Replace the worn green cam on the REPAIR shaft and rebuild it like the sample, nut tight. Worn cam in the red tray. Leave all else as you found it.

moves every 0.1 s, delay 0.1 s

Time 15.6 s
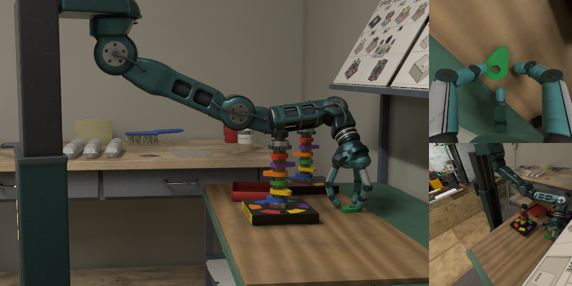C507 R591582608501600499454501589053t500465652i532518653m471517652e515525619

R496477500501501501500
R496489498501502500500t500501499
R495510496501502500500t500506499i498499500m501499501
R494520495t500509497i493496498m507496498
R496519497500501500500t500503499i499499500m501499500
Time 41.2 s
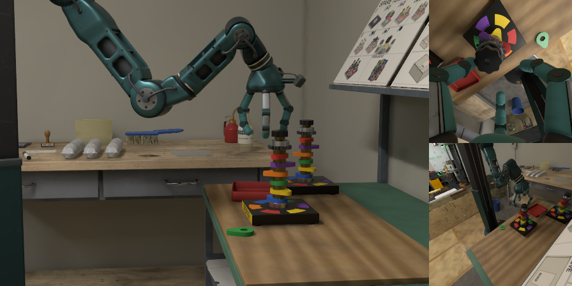C507 R530534589501600500411500455077t500448653i538522652m461522653e460515591

R501501464t500509499
R519501468t500505500
R531501486
R528501507t500496501
R516500527t500494501
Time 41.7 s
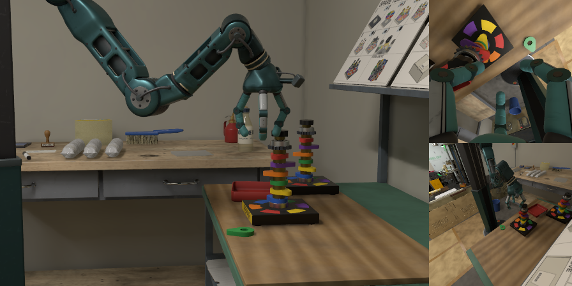C507 R532533576500600500411500455068t500462651i538522652m461522653e462512585

R497500534t500492501
R478501530t500495501
R467501513
R467500490t500507500
R480500473t500509499
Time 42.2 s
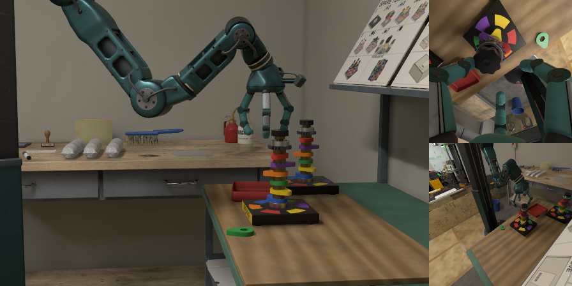C507 R531533589501600500411500455078t500447653i538522652m461522653e460515591

R500500464t500510499
R519500467t500506499
R531501485
R529502507t500496501
R516501527t500494501
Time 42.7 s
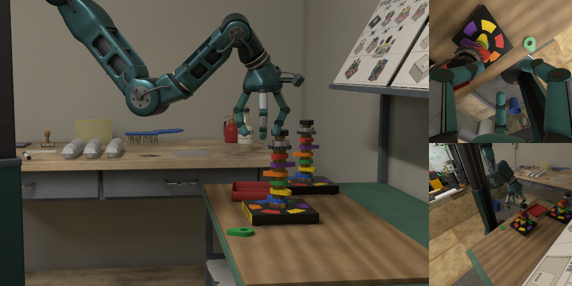C507 R531533576500600500411500455068t500462651i538522652m461522653e462512585

R497500534t500493501
R477500530t500496501
R467500512t500503500
R468500489t500507500
R480500473t500508499
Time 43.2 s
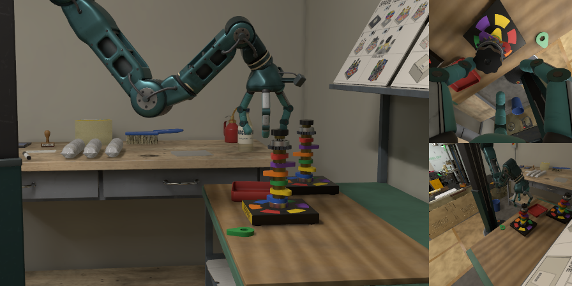C507 R531533589501600500411500455077t500448653i538522652m461522653e460515591

R499501464t500510499
R519501467t500506499
R531501484t500499500
R529502506t500495501
R516501527t500494501
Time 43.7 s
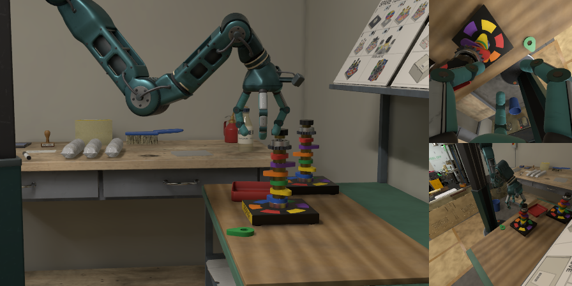C507 R531533576500600500411500455068t500462651i538522652m461522653e462512585

R497499533t500493501
R477500531t500495501
R467500514t500503500
R467500492t500507500
R480500473t500509499
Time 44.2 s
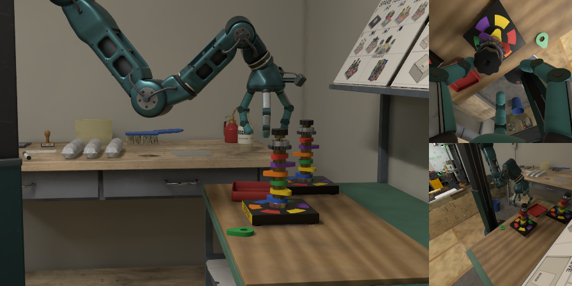C507 R531533588501600500411500455078t500447653i538522652m461522653e460515591

R499501464t500511499
R518501467t500507499
R530503486t500499500
R528502508t500497500
R515500528t500496501
